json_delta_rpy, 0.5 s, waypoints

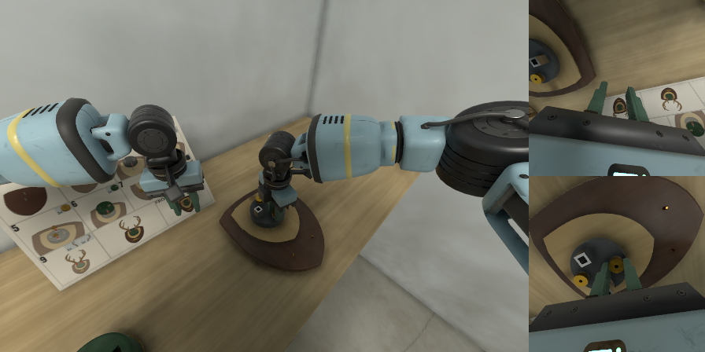R 507 -32 929, 0 0 -100, -88 -48 0, 24. L 463 187 1003, 0 0 -100, -24 97 -1, 34. Base. Head 0 42. Camera 173 0 1368, 74 0 -67, 0 -100 0

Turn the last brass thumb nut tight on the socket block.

{"right": {"position": {"x": 2.0, "y": -0.7, "z": -0.1}, "rotation": {"roll": 0.1, "pitch": -0.3, "yaw": -30.7}, "grip": 0.17}, "left": {"position": {"x": 0.5, "y": -0.1, "z": 0.2}}, "base": {"forward": -0.1, "left": 0.0, "turn_left": 0.0}}
